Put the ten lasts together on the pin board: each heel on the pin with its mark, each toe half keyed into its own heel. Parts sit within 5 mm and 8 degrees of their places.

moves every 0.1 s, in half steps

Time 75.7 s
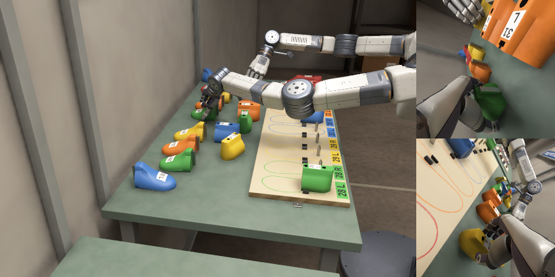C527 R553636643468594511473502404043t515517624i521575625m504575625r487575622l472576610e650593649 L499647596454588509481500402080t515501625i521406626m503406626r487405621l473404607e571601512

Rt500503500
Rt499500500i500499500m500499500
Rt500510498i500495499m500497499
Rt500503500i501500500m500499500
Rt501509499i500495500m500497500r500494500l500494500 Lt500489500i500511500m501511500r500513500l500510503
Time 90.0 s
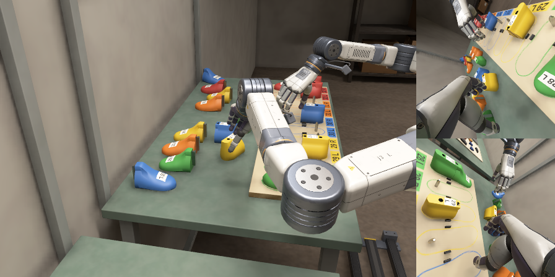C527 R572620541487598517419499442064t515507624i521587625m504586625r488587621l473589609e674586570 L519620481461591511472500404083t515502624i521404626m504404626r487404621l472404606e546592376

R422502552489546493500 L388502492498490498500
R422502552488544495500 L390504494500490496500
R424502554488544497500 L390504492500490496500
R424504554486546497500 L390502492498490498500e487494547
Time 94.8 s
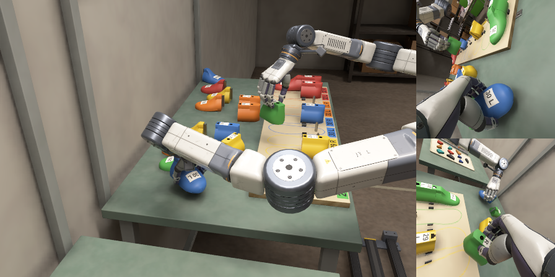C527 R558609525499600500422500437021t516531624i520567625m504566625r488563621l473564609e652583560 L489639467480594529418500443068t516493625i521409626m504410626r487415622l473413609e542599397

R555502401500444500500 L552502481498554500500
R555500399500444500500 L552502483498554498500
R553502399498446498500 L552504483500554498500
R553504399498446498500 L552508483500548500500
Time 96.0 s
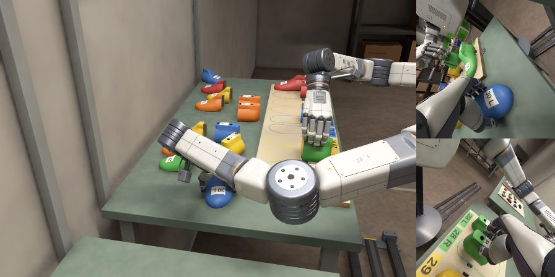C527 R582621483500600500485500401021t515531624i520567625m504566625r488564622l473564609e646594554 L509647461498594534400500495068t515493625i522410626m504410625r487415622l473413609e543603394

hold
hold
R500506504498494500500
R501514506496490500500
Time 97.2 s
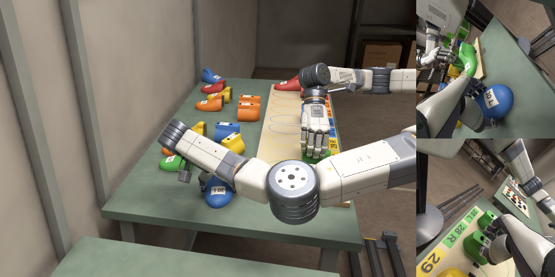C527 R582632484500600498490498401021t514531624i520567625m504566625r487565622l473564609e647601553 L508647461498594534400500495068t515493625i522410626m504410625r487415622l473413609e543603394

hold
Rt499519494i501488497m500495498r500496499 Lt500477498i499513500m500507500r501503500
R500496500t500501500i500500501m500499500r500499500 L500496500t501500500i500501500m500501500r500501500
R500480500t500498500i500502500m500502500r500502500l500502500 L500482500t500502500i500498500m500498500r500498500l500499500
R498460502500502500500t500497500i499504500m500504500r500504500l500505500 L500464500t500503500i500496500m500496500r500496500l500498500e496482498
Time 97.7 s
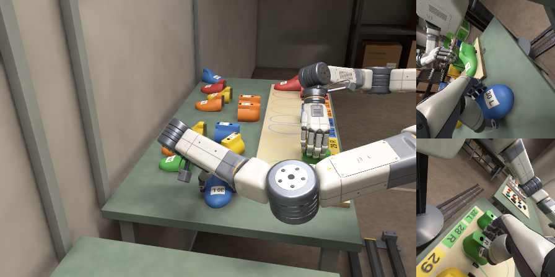C527 R582630484500600498490498401025t514528624i520568626m504567625r487566622l473564609e647601553 L508646461498594534400500495071t515496625i522409626m504410626r487414622l473413609e543603394

R481448510500512500500t500489499i500510499m500511499r500512499l500512500 L502444500t500512499i500490500m500489500r500488500l500492498e494474497
R459450522500526498500t500478500i500520499m500518500r500517500l499519501 L502432500t500510500i500493500m500494500l500492497e494472501
R442466532499546494500t501482500i501515500l500516501 L495424508t500505500i499500500l500492497e493470513
R433480539497562492500i501508500r500510500 L486422517500496498500t500499500i499503500m500501500
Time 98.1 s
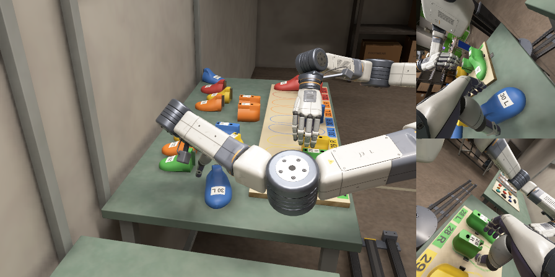C527 R574621488501600497472498404060t514510624i520586625m504584625r487582622l472584610e645594553 L508632462498594534400499495089t515506624i522401626m504402626r487403622l473406607e542597395

R429492541495570491500l501505499e503476506 L478436532500478498500
R429494541495574493500l500503499 L471450543500458500500
R429498541495574493500 L466466551500444500500
R429500539494574495500 L462478552500438500500
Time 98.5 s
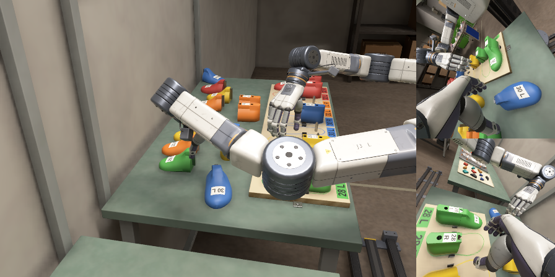C527 R560619495505600492428498430065t515507624i521587625m504586625r487587622l473587610e644590553 L502621470490594532405500470086t515504624i521403626m504402626r487402622l473402606e541593399

R429502539492574495500l499503499 L462488556500438500500
R429500541492576497500 L462492558502438500500
R431500541492574497500e483478486 L462498558502438502500
R431502539490574499500e482474484 L459502560500436502500
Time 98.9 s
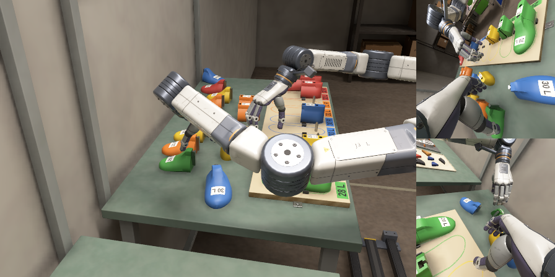C527 R545619503502599484403499476065t515507624i521587625m504586625r487587622l473588610e642586551 L494619481477594525427501432086t515504624i521403626m504402626r487402622l473402606e541593402

R432502537490572501500 L459506560500438500500
R431506539492574501500 L459510560502438500500e498498522
R433510539492574501500 L460516558502440502500e500496520
R436518537492572503500 L462524554500444502500
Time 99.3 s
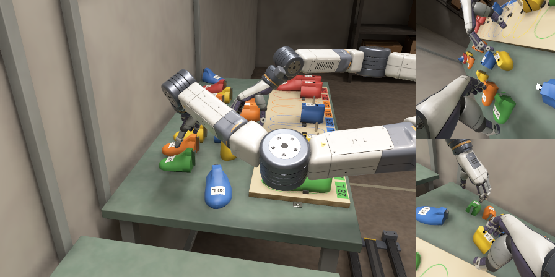C527 R531620511493597478404499528065t515507624i521587625m504586625r487587622l473588610e636582545 L485621492469594513463501407086t515504624i521403626m504402626r487402622l473402606e540592406

R440528532496554504500 L469536545500464502500
R447542528498534502500 L476546534
R466546518500516502500 L486544517
R485538506 L495532506
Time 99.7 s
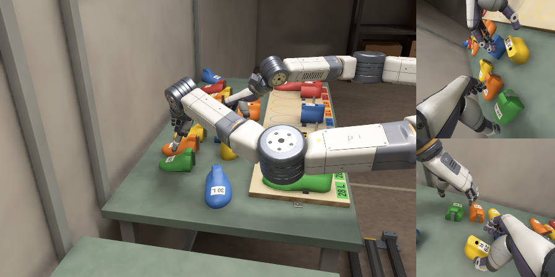C527 R521626516485597478415499553065t515507624i521587625m504586625r487587622l473588610e629585536 L480628499468594508478500402086t515504624i521403626m504402626r487402622l473402606e541594413

R498520500502502500500 L500516500
R502508498
R502502500500500500500
hold
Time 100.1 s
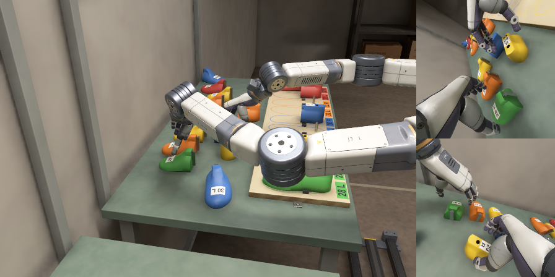C527 R520630516485597479416498554065t515507624i521587625m504586625r487587622l473588610e629586535 L479631499467594508478500402086t515504624i521403626m504402626r487402622l473402606e541595413

R500500500
R500504498t500514500i500488500m500488500r500488500l500491500 L500516500t500495501r500502500l500502501
R500514498 L500542498500498500500t500482502i500507501m500504500
R500524498t500507500i500493500m500493500r500493500l500494499 L498564498t500494501i500502500m500501500r500502500
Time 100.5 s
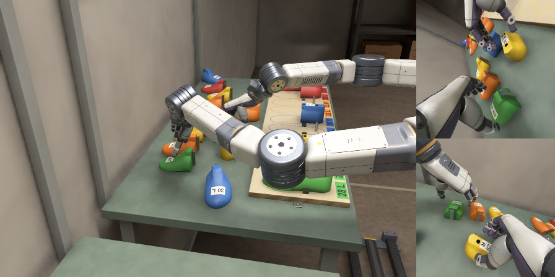C527 R520631516485597479416498554046t515517624i521577625m504577625r487578622l473580610e629587535 L479634499467594508478500402079t515498625i521405626m504403626r487404622l473403606e541597413

R500526500t501509499i500496499m500498499r500496500l500495499 L498570500t501482500i500509501m500505500
R500520500t500502500i500497500m500497500l500498500 L498558500t500502500i500499500m500501500
R502514500t500500501i500499500m500499500l500497500 L500538500t500489499i500506500m500505499
Rt501514497i500491499m500495499 L502522500t500514498i500496499m500499500
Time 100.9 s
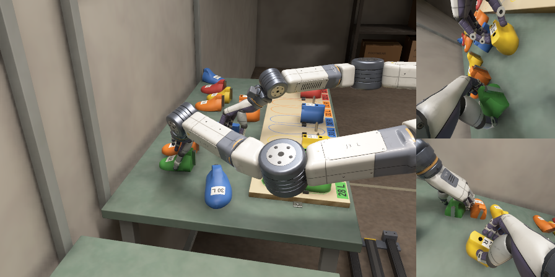C527 R520635516485597479416498554038t515521624i521574625m504574625r487574622l473576609e629589535 L479646499467594508479500402068t515490626i521408626m504407626r487405622l473404606e543602414

Rt499500500i500500501m500501500 Lt500515498i500496499m500498500
R498502502t500511498i500494499m500496500 Lt501516498
Rt499493501i500503500m500501501 Lt501504499i500499499
Rt500494501 Lt500498500
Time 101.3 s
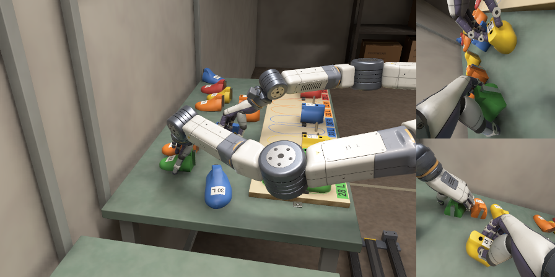C527 R520636516485597479416498554027t515528623i521569625m504571625r487574622l473575609e629590535 L479647499467594507479500402085t515505624i521405625m504406626r487405622l473404606e543603414

Rt500492501 Lt500496501i500501500
hold
Rt500511500i500490500m500488500r500488500l500489500 L498500500t500487501i500514501m500512500r500512500l500510503
Lt500489500i500513500l500511503
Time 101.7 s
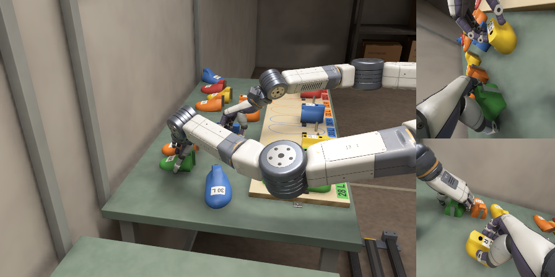C527 R520636516485597479416498554033t515523624i521571625m504570625r487571622l473573609e629590535 L479647499467594507479500402076t515499625i521408625m504408626r487408622l473406608e543603414

Rt500507500i500493500m500496500r500494499l500493500 Lt500491500i500499500m500512500r500511500l500510502
Rt501508497i500499499m500501498l500499500 Lt500495500i500501500m500500499r500503500l500503500
Rt502525491i499491497m500497497l500501500 Lt501477499i500511500m500503499
Rt504537482i499483493m501491495r501495499 Lt502461494i500521498m500509498l500499500
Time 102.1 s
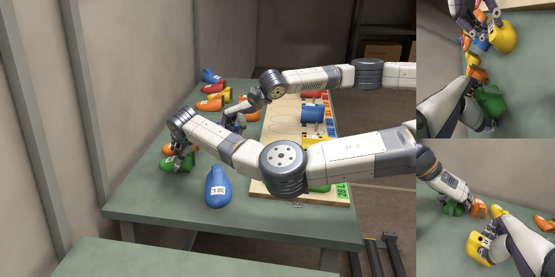C527 R520636516485597479416498554022t516530624i521567625m504567625r487566621l473566609e629590535 L479647499467594508479500402068t515495625i521412626m504413625r487417622l473416609e543603414

R500490500t504534484i499480493 L500490500t502458492i499523498m500513498
R500474500t504535484i500477492m501487496l500497500e500480502 L500474500t503458491i499526497m500516498r500502500l500502500
R500446500t502534484r501494498e502464504 L500446500500500502500t503458491i499527497r500503500l500503500
R504418500 L504418498e491462491
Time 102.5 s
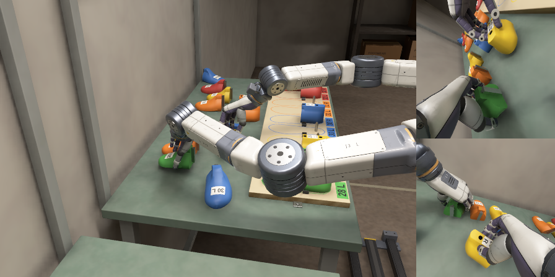C527 R520631516485597479416498554021t517531623i522567625m504566625r488564622l473564609e629586536 L479643499467594507479500402065t515492625i521411625m503413625r487419622l473417609e542601413

R518404502500492500500 L521402496m501516497e488454481
R540408506500476500500 L545402493
R563426511500456500500e551476564 L574422490
R579450515500436500500e567492574 L598448486
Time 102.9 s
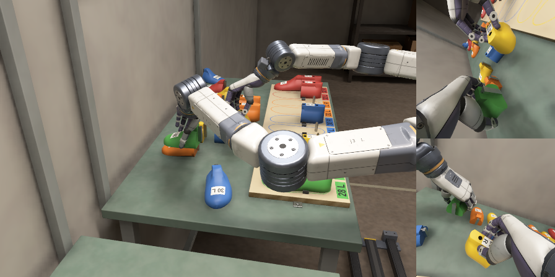C527 R527614517488597477408498540021t517531624i522567625m505566625r488564621l473563609e634578543 L487624498466594507479500402065t515493625i521412625m504413625r487420622l473418609e540594406

R587470515500422500500e567512568 L610472484
R591484516500416500500 L614488484
R591494514498418500500 L614498484
R591500514498416500500 L616500484
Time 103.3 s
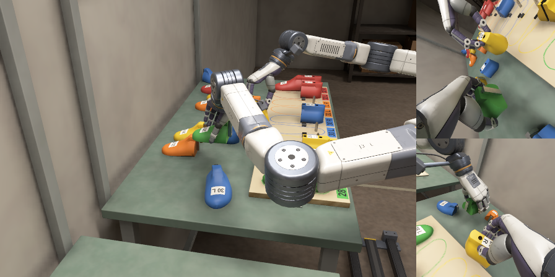C527 R545609521502597475401498486021t517531624i522567625m505566625r488564621l473563609e646582555 L510620495466594507479500402065t515493625i521412625m504413625r487420622l473418609e542593393

R591502512500418500500 L615500482
R593500512500418500500 L617498482
R593500512500418498500 L615498482
R591502510498416498500t501536483e504506502 L614500484
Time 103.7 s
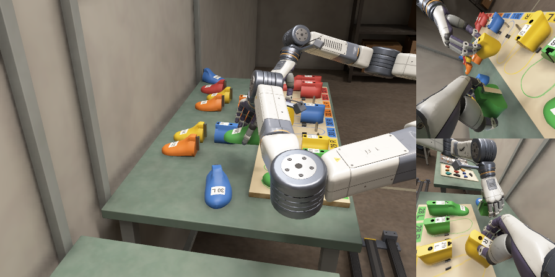C527 R564609524515597480425498434021t517531624i522567625m505566625r488564621l473563609e651587558 L533620492466594507479500402065t515493625i521412625m504413625r487420622l473418609e543594386

R591506510498416498500e506494505 L614504484
R593508512500416498500 L612506484e500502504
R587520509500430498500 L592514488e499502506
R582538509500448498500 L565528491e501508508
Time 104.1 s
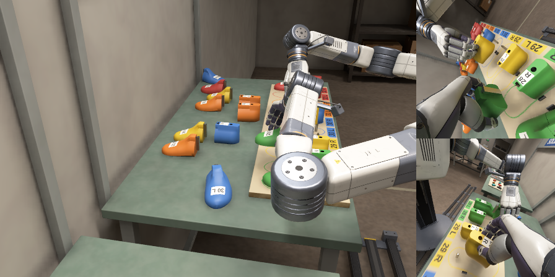C527 R583611527524597492471499404021t517531624i522567625m505566625r488564621l473563609e653587560 L556622489466594507479500402065t515492625i521412625m504413625r487420622l473418609e543594386

R560548506498470498500 L533532495e502512502
R530548505498486498500 L512522499
R508534501 L502510500t502458490
R500518498
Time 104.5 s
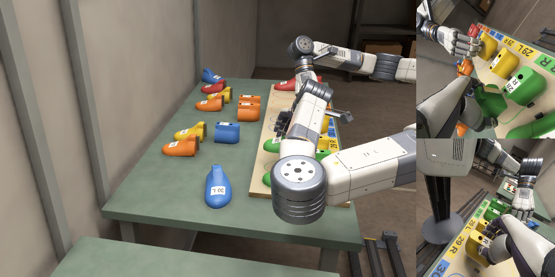C527 R591620528525597494485498401021t517531624i522567625m505566625r488564621l473563609e657593562 L560627489466594507479500402065t515492625i521412625m504413625r487420622l473418609e543596386

Rt500536483
hold
hold
R500506504498494502500 L506502497500494500500
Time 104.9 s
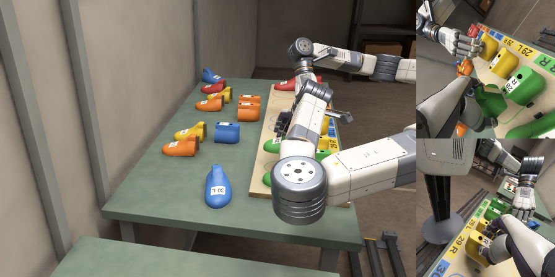C527 R591621528526596494484498401021t516531624i522567625m505566625r488564621l473563609e657594562 L560627489466594507479500402065t515492625i521411625m504413625r487420622l473418609e543596386

R499516506495490506500 L511504493500488498500
R500526504496492504500 L511508493
R500532502 L504508496
R500536500 L502510498
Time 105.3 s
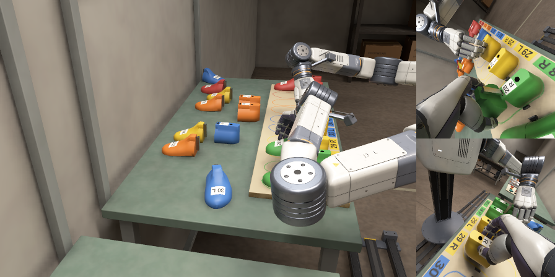C527 R591626529524597493489495401021t516531624i522567625m505566625r488564621l473563609e657596561 L561629488467594506484500401065t515492625i521411625m504413625r487420622l473418609e544597386

R500536500t500536483l501499499 L500510498
R500526500 L500510500
R500516498 L500508500
R500506498
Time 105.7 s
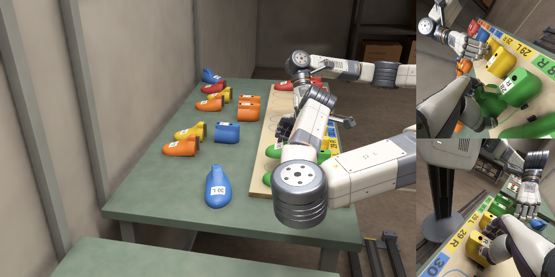C527 R591631529524597493489495401021t516530624i522567625m505566625r488564621l473563609e657599561 L561631488467594506484500401065t515492625i521411625m504413625r487420622l473418609e544598385

hold
L500500498
hold
hold
L502516500
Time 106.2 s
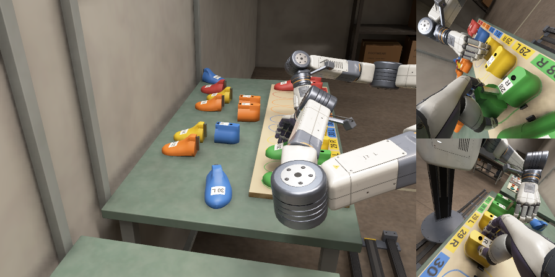C527 R591631529524597493489495401021t516530624i522566625m505565625r488564621l473563609e657599561 L561632488467594506484500401065t515492625i521411625m504413625r487420622l473418609e544598385

L502534500502502502500
L500546500
L500546500
L500534500
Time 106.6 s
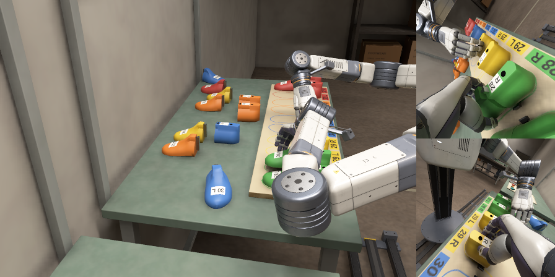C527 R591631529524597493489495401021t516530624i522566625m505565625r488564621l473563609e657599561 L561640488466594507483501401065t515492625i521411625m504413625r487420622l472418609e545602384

L500522500
hold
hold
hold
Rt499519493i499488496m500494498r500498499 Lt500478498i499514500m501508499
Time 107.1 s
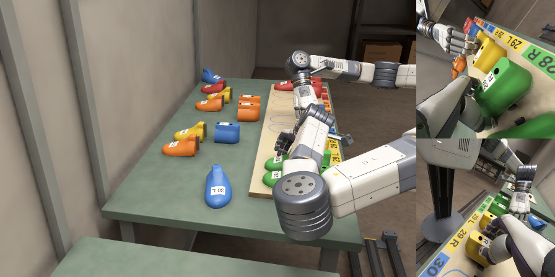C527 R591631529524597493489495401021t516530624i522566625m505565625r488564621l473563609e657599561 L561643488466594507483501401065t515492625i521411625m504413625r487420622l473418609e546603384

R500498498t500499500i500499500m500499500r500499500l500499500 L500494500t499500500i500501500m500501500
R500490498t500498500i500502500m500502500r500502500l500502500 L500480500t500502500i500498500m500498500r500498500l500498500
R500480500t500497500i500504500m500505500r500505500l500504500 L500462500t500503500i500496500m500496500r500495500l501498500
R502464500t500490500i500511500m500511500r500510500l500512501 L502438500t500508499i500493500m500494500r500488500l500492499
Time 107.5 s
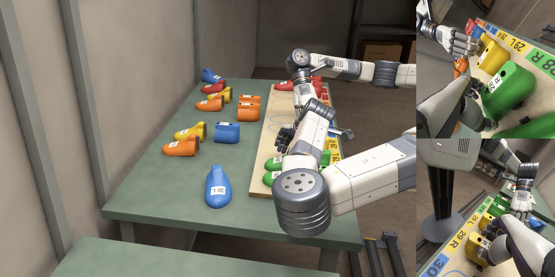C527 R591629529524597493489495401028t516526624i522570625m505569625r488568621l473566609e657599561 L561637488466594507483501401072t515496625i522408626m504410626r487416622l473416609e545602384

R502456500t499476499i500522500m500518500r500517501l499523501 L502422500t500505500i500497500m500497500l500493499
R500458500t499472500i500525500m500523500r500525501l498527498e498472504 L500420500t500502500i500502500l500495499
R500466500t499481500i499516500m500518500r500520500l500517496 L500428500t500498500m500501500
R500474502r500513499l501509497 L500446500l500498500
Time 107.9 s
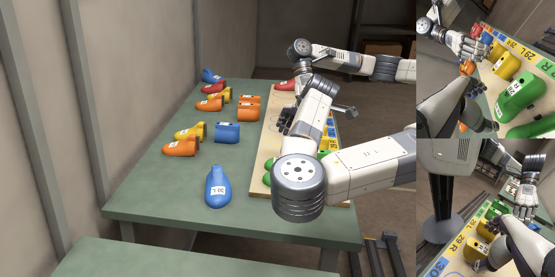C527 R591621529524597493489495401081t515499624i521595626m504594625r488593622l472593607e657594562 L562622488466594507483501401076t515499624i521408626m504408626r487408622l473409608e543596387

R500484500 L500464500
R500490500 L500484500l500498499
Rl500501500
L500500500
Ll499497499
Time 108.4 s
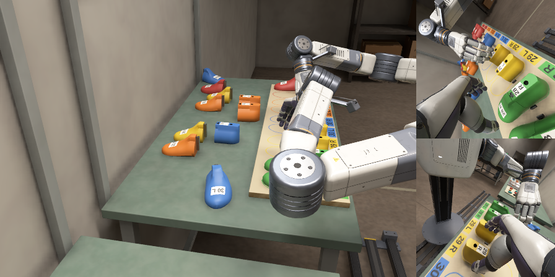C527 R591619529524597493489495401083t515498624i521595626m504595625r488597622l472597606e656593562 L562619488466594507483501401075t515498624i521408626m504408626r487408622l473410609e543594388

hold
B500499501
B502495505
B506490510
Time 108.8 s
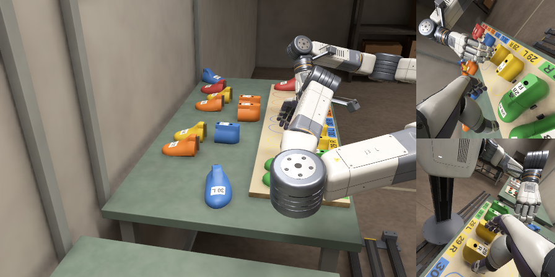C527 R591619529524597493490496401083t515498624i521595626m504595625r488597622l473596607e656593562 L562619488466594507484501401075t515498624i521408626m504408626r487408622l472407608e543594388

B510484515
B512479519
B514473524
B517468528
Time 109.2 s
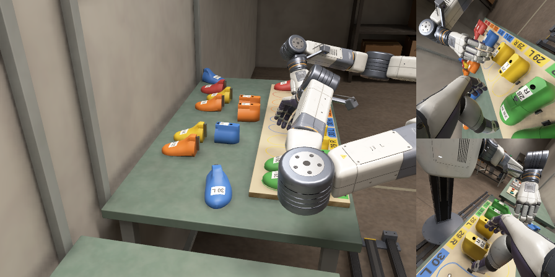C527 R588619533524597494494496400083t515498624i521595626m504595625r488597622l473596607e651593570 L561619491466594505488501401075t515498624i521408626m504408626r487408622l472407608e548594390

R500500500 B519462534
B520457537
B522452541
B522447544
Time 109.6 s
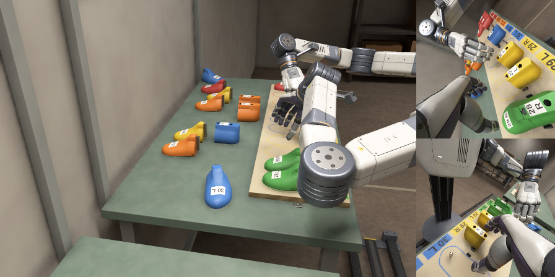C527 R583619543525597497506496400083t515498624i521595626m504595625r488597622l473596607e642593586 L561619498465594501500501400075t515498624i521408626m504408626r487408622l472407608e559594396

B521442547
B520438549
B520434551
B518432553
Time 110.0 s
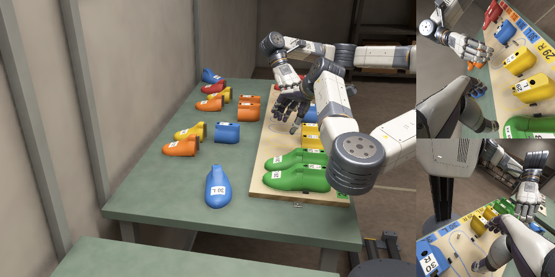C527 R579619555525597501520496402083t515498624i521595626m504595625r488597622l473596607e631593606 L564619507465594496514501401075t515498624i521408626m504408626r487408622l472407608e576594406

B515428555
B512426555
B510426555
B507425556
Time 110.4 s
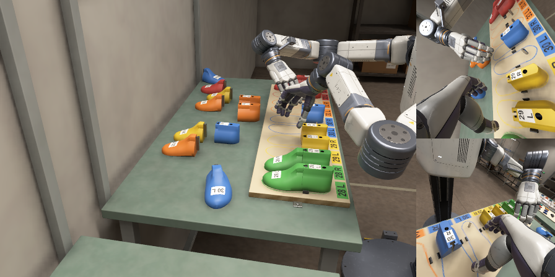C527 R577619567525597505536496407083t515498624i521595626m504595625r488597622l473596607e620593626 L570619517467594490530501405075t515498624i521408626m504408626r487408622l472407608e599594419

B504427555
B501429553
B497432551
B495434550
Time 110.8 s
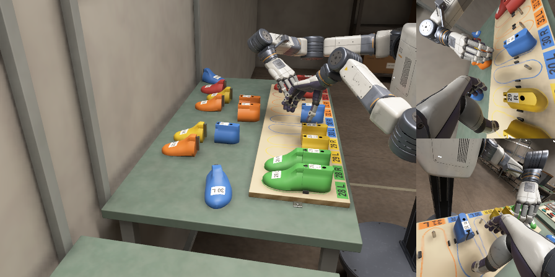C527 R578619578524597509550495414083t515498624i521595626m504595625r488597622l473596607e611593643 L578619527469594485545501411075t515498624i521408626m504408626r487408622l472407608e623594435

B494439547
B492444544
B490449540
B490455536
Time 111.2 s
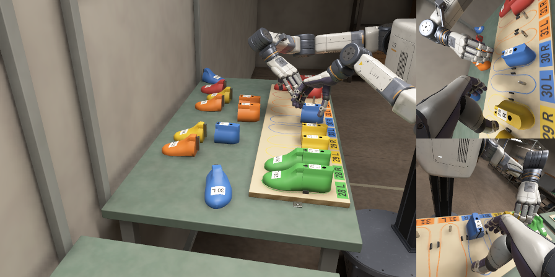C527 R581619586522597512561495421083t515498624i521595626m504595625r488597622l473596607e605593654 L588619536471594481556501417075t515498624i521408626m504408626r487408622l472407608e644594450

B490459533
B490465529
B491471524
B493478519
